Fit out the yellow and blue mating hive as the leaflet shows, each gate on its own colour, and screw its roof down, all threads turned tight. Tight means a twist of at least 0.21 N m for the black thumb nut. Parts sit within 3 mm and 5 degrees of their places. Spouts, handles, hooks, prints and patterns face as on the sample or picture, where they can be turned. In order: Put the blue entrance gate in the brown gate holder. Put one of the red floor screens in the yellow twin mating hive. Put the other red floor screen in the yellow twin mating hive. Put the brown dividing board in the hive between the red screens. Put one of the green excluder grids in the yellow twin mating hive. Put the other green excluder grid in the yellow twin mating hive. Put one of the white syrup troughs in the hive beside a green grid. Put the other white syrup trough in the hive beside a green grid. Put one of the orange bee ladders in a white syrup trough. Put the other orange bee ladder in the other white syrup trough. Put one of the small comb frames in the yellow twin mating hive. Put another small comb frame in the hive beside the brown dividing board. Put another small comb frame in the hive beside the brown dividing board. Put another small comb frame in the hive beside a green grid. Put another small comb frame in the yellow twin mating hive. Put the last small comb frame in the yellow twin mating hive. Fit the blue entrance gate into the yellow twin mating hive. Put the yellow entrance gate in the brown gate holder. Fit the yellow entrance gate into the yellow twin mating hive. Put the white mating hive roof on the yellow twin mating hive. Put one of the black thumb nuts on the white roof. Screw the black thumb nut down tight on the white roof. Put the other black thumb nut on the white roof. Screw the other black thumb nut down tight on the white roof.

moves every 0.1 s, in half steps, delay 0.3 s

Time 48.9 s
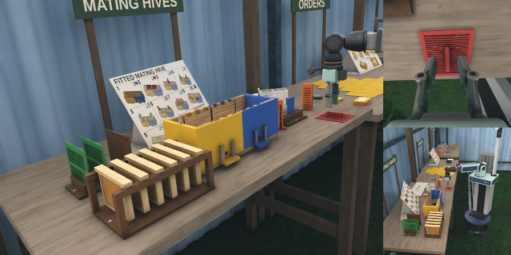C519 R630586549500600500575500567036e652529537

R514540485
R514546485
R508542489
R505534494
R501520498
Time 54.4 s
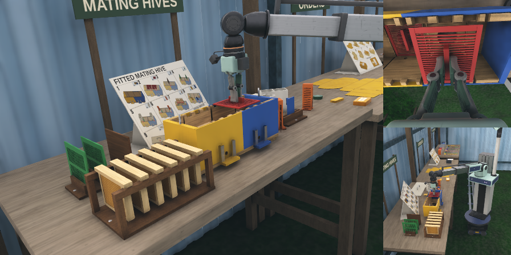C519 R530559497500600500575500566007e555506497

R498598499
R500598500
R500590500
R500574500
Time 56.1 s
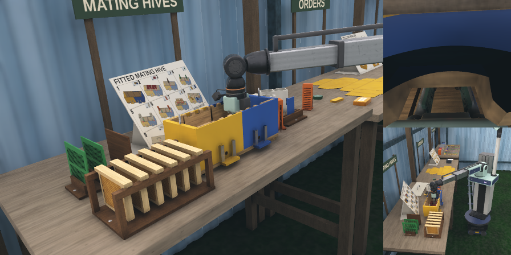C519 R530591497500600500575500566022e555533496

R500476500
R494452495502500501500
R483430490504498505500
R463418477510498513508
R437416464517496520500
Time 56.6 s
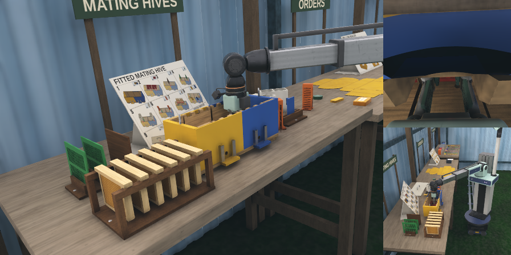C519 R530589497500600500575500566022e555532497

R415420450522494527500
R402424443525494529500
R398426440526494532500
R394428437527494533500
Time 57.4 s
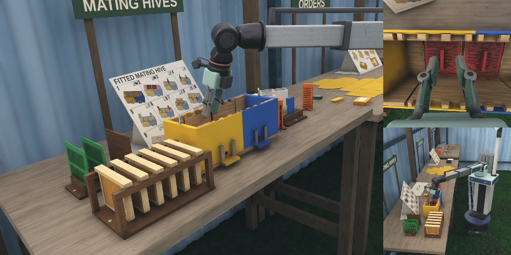C519 R506563483474594521571504570030e546512476

R385484433533494535500
R385494430533494535500
R386502431533494535500
R385506430533494535500
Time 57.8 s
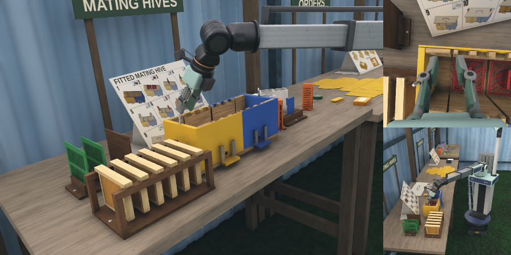C519 R484556471453580537567504574030e535513454

R388512430533494535500
R390514434533494533500
R405516440529496527500
R427512454523496523500
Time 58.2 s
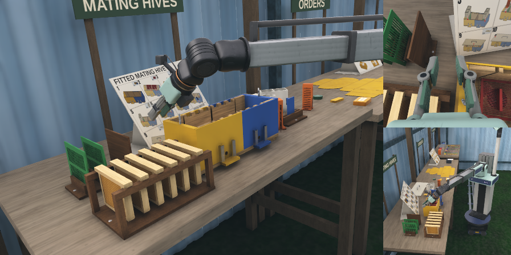C519 R468557461439564548564503577030e528520441

R452508471514498515500
hold
hold
R498500499502500501500
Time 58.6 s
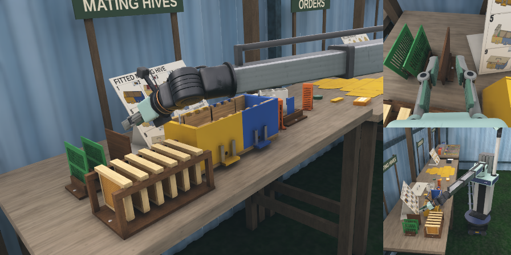C519 R452559451430545555562500579030e517532428

hold
hold
R490510507500498500500
R479520514500496500500
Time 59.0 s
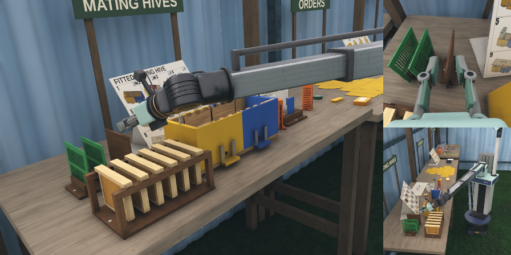C519 R450559450429542556562500579030e515534426

R471530521500494500500
R470536523
R475532519500496500500
R484526515
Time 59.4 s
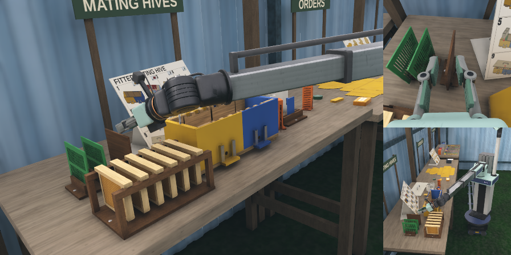C519 R448561451428542555561500579030e514536426

R490516510
R496506505
hold
R500500500500500500470
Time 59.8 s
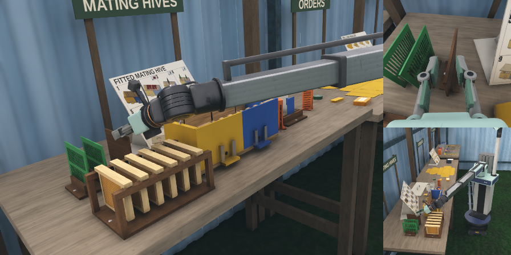C519 R445566454427542554559500581030e510541430

hold
hold
hold
R500500500
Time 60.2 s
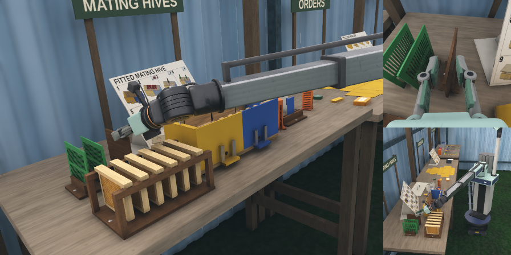C519 R444567455427542554559500581030e510541431

hold
hold
hold
R502496494500496500500
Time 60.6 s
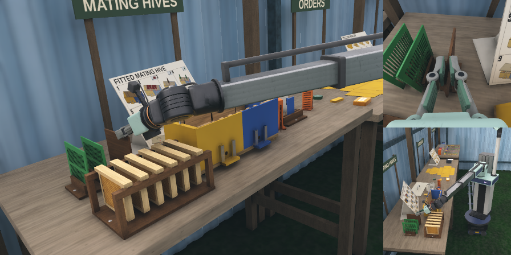C519 R444567455428542555561500580008e510541430

R508492489500498500500
R512486484500500500500
R516482479500500500500
R517478478502502501500
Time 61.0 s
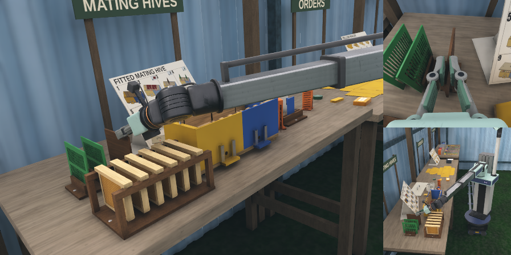C519 R444567455429543556562500579008e509541430

R520478477502502501500
R520478477502502501500
R521478476500504500500
R520476477500504500500
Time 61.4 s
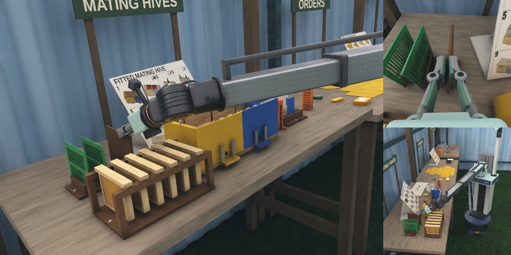C519 R447565452431543558564500577007e510539427

R519474479500504500500
R518470483
R514470491
R506480495500502500500
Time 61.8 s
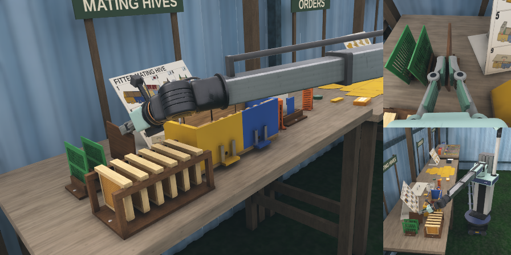C519 R449562448433542561567500574006e512537422

hold
hold
hold
hold
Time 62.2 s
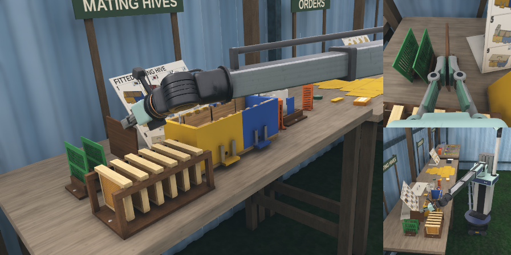C519 R452557447433542561568500574005e513532419

R505486506
R510468513500502500500
R522434527498502499500
R532408537497502498500
R541390546495504496500
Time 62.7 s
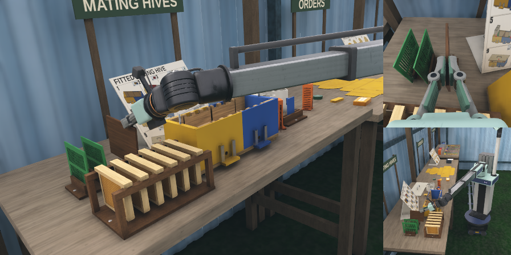C519 R452556447433542561568500574005e514530420

R545382549495504496500
R560388550495504496500
R577398548497504498500
R599414545496504499500
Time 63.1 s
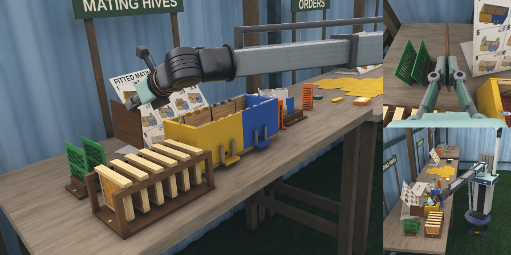C519 R456543452435544562569500573005e517519424

R615434540497504498500
R625458540497504498500
R630478541497504498500
R630500544497504498500
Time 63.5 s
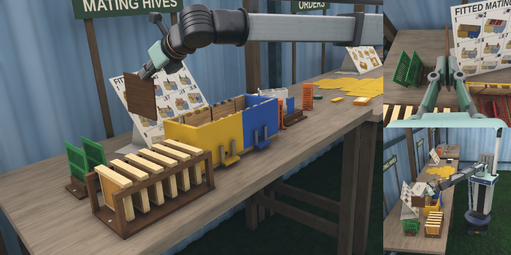C519 R470524461437547562570501571005e532499433

R631516546495504496500
R629526548495504496500
R628530550
R627530548497504498500
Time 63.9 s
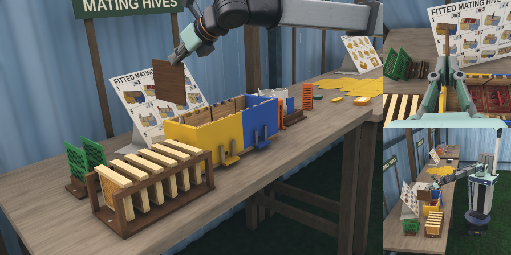C519 R489521467439549562572502570005e548497438

R619530545497504498500
R598524537
R571518526
R539510515498502499500
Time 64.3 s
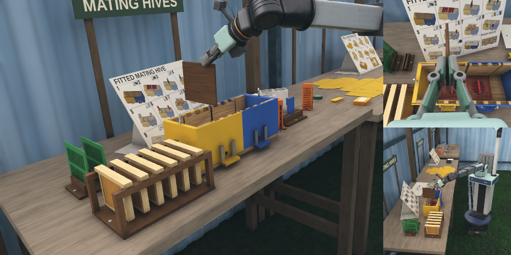C519 R510525475441552562573502568005e568500446

hold
hold
hold
R500508500
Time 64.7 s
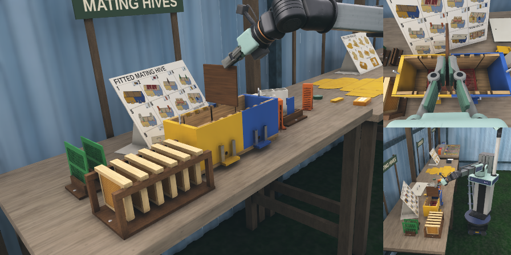C519 R524529480442553562574502567005e581503451

R501518498500500497500
R501524498
R500526500
R500530500
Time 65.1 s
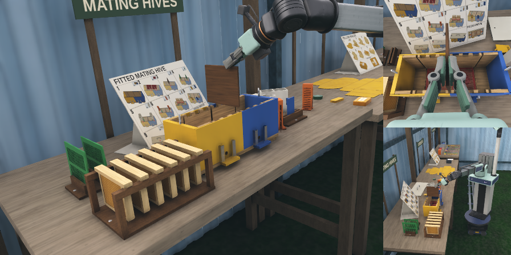C519 R525529480442553562574502567005e581503451

R500540500
R500554500
R500568500
R500576500
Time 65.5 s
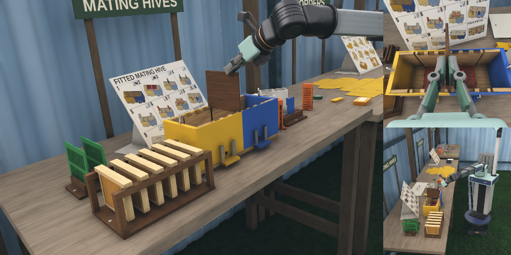C519 R525534480443554562574502567005e581506451

R500578500
R500580500
R500578500
R501572498
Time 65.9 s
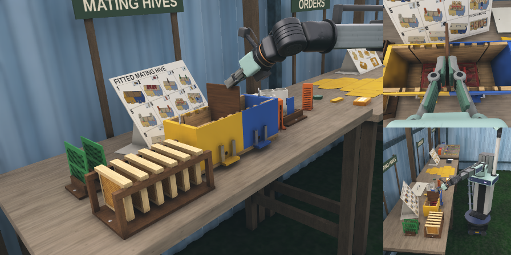C519 R525545480443554562574502567005e581515451

R501560498
R501546498
R500530500
R500516500
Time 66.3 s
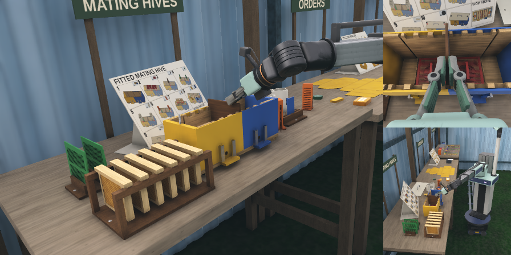C519 R525559480443554562574501567005e581528451

hold
hold
hold
R500500500500500500518
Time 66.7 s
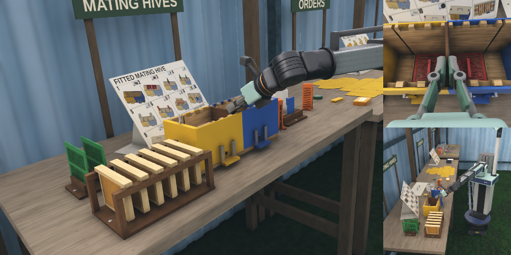C519 R525563480443554562574502567005e581532451

hold
hold
hold
hold
hold
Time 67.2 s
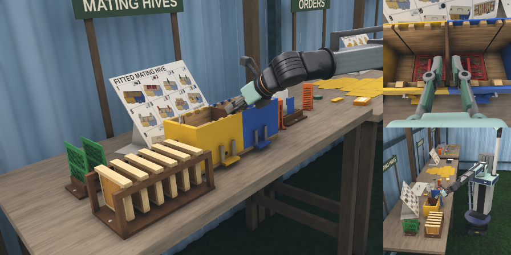C519 R525563480443554562574502567025e581532451

R500492500
R500476500
R492460497500498500500
R480446490500496500500
R454448478499490502503
R424458465499486502500
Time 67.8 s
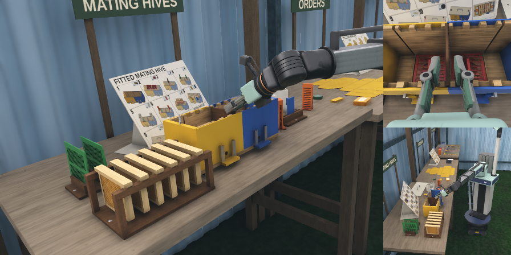C519 R525561480443554562574501567024e581529451

R398472453500480503500
R382482443500478503500
R375486440502476504500
R373486439502476504500
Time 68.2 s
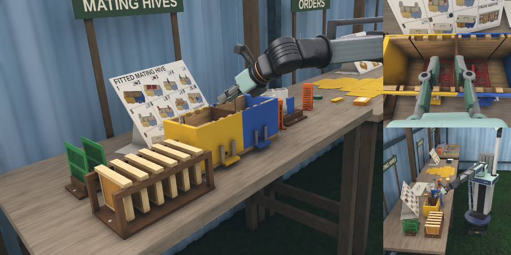C519 R517553476439554558570502571027e573523449

R375490440502476504500
R378498443504476505500
R382510443504476505500
R380520444504476508500
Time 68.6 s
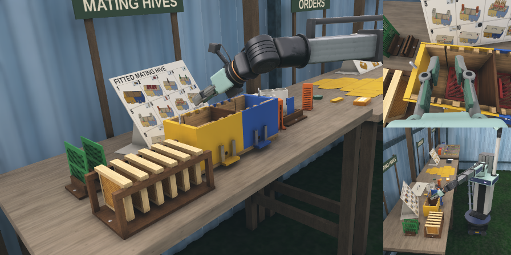C519 R496550466431552550560503580027e557521444

R378526443504476508500
R376530441504478508500
R376530441506478509500
R378530440506478509500
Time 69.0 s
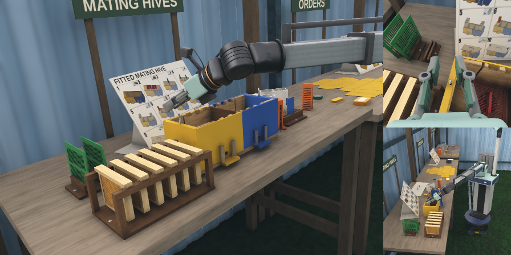C519 R476552457423549541549503587027e541525439

R379530441506478509500
R381530442506478509500
R396526451506482509500
R421522462505486506500
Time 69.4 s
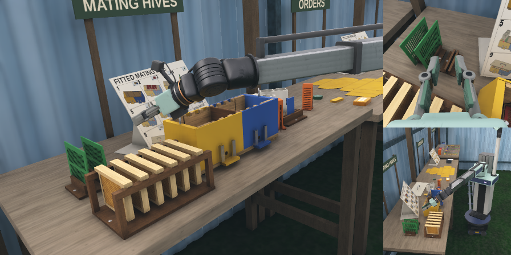C519 R455557447416544533537502593027e525532434

R450516477504490505500
hold
R492504497
hold
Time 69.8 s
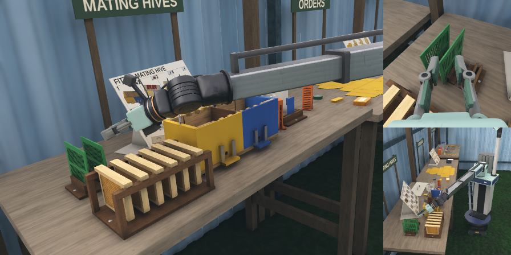C519 R440561439412540526529501596027e514537431

hold
R497508500
R493518502
R492528501500502500500
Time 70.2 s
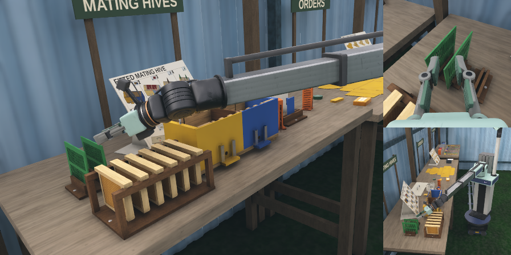C519 R437562438411538524526500596027e512539431

R493534502
R497530500
R500524500
R500516500
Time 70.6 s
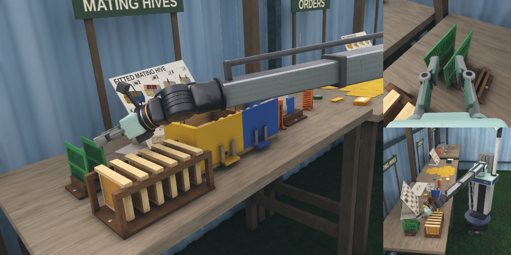C519 R436564438411538524526500596027e511541431

hold
hold
R500500500500500500473
hold
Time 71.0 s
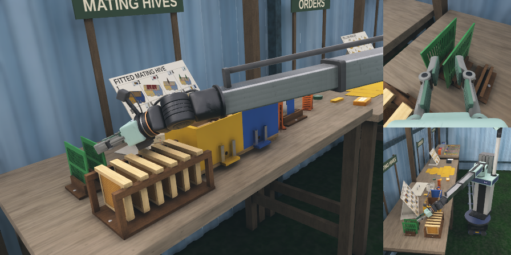C519 R436569438411538525527500596027e510545430

hold
hold
hold
hold
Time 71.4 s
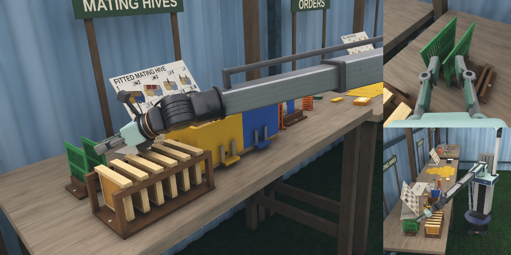C519 R436569438411538525527500596025e510546430

hold
hold
R502496497501498498500
R506490495501502498500
